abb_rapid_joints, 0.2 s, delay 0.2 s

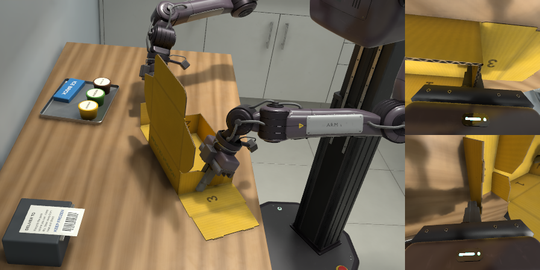R joints 11 39 -9 81 -63 -21 87, 538 -279 58, 40 42 -81, 12 86 50, 0. L joints 20 13 -38 79 -20 -62 50, 565 60 18, 44 -7 -90, 15 99 0, 2. Torso joints 871. Base. Camera 1077 735 784, -48 -65 -58, -84 54 10
T_ROB_R: MoveAbsJ [11.1,38.5,-8.5,81.1,-62.5,-21.3,87.1], vmax, fine, tool0;
T_ROB_R: g_MoveTo 0.0;
T_ROB_L: MoveAbsJ [19.7,13.3,-38.1,79.1,-19.8,-61.8,50.0], vmax, fine, tool0;
T_ROB_L: g_MoveTo 2.4;
Set_torso [870.7];
Set_base [0.0,0.0,0.0];

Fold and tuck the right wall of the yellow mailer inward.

T_ROB_R: MoveAbsJ [9.4,36.5,-9.8,80.9,-57.3,-22.1,84.4], vmax, fine, tool0;
T_ROB_L: MoveAbsJ [19.7,13.5,-38.9,78.1,-19.2,-60.7,49.9], vmax, fine, tool0;
T_ROB_L: g_MoveTo 0.0;
Set_base [0.0,-0.1,0.0];
